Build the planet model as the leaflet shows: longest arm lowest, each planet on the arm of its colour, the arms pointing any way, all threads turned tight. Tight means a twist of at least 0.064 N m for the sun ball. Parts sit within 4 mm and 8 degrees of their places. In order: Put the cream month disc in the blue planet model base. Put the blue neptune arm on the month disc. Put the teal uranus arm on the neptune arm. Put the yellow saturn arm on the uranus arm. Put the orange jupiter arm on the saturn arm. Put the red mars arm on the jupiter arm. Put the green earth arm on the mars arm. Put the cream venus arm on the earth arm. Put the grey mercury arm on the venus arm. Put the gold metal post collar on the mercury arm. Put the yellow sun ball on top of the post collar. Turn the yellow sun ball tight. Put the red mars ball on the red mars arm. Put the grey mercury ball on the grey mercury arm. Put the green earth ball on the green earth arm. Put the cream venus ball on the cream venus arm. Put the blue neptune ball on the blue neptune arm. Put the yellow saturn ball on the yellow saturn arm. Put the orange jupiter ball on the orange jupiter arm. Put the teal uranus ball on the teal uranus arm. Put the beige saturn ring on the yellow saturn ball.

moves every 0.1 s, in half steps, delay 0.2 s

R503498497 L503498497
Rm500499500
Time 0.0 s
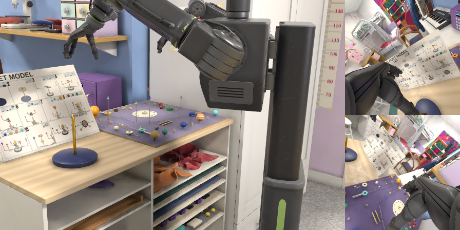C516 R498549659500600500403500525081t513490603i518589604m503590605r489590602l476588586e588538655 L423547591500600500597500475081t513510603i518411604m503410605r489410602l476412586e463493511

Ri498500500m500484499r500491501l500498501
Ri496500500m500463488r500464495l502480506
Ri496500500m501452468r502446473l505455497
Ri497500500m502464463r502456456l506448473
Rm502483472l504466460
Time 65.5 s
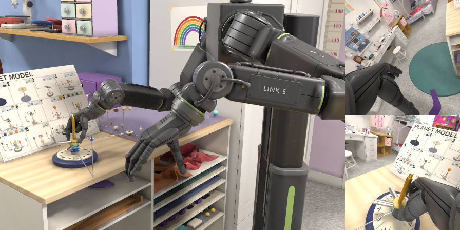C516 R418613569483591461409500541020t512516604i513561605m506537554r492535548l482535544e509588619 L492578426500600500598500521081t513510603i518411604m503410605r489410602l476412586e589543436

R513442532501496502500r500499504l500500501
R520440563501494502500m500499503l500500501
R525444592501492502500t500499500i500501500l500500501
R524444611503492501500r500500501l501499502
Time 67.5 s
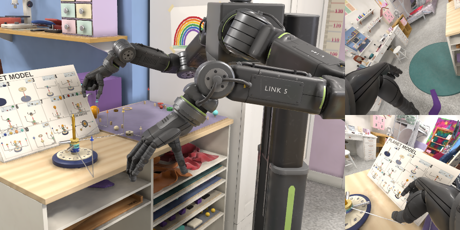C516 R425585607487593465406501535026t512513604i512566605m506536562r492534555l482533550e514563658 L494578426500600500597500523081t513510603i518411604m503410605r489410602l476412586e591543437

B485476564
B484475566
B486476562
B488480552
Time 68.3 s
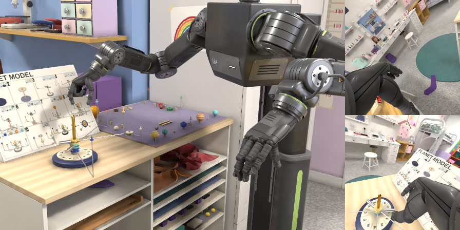C516 R421585582499593462400500504026t512513604i512566605m506536562r492534555l482533550e490563656 L543578431500600499586501551081t513510603i518411604m503410605r489410602l476412586e631543470

hold
hold
hold
hold
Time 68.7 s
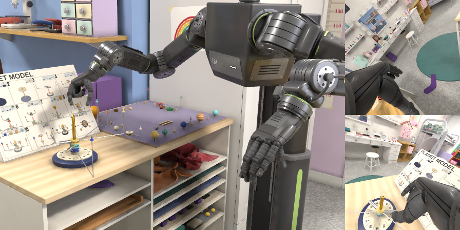C516 R421585581499593463400500503026t512513604i512566605m506536562r492534555l482533550e489563656 L544578430500600500585500552081t513510603i518411604m503410605r489410602l476412586e632543472

hold
hold
R500490512
R500482531498502498500
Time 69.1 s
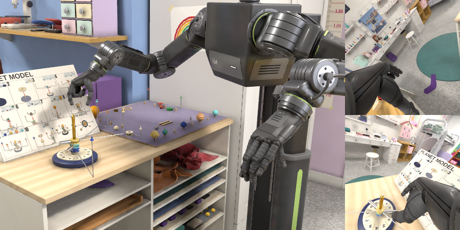C516 R421585581499593462400500503026t512513604i512566605m506536562r492534555l482533550e489563656 L544578431500600500585500552081t513510603i518411604m503410605r489410602l476412586e632543472

R496472564493506495500
R495468594489508494500
R496474621488510492500
R499484635491508494500
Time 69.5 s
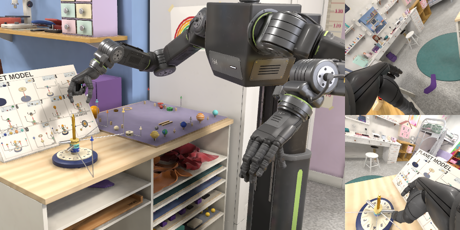C516 R421582585500592461400501504026t512513604i512566605m506536562r492534555l482533550e490560659 L544578430500600500585500552081t513510603i518411604m503410605r489410602l476412586e632543472

R502500640497504496500e569420577
R505510637502500502500e575454555
R511518636509494504500e580492536
R518522639513492506500
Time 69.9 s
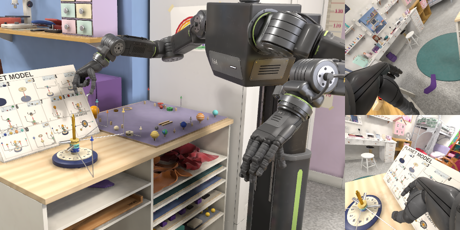C516 R420580606501590456401505509026t512513604i512566605m506536562r492534555l482533550e500547673 L544578431500600500585500552081t513510603i518411604m503410605r489410602l476412586e632543472

R524524642515490505500
R531524643513490506500
R532528640513488504500
R528532639513488502500
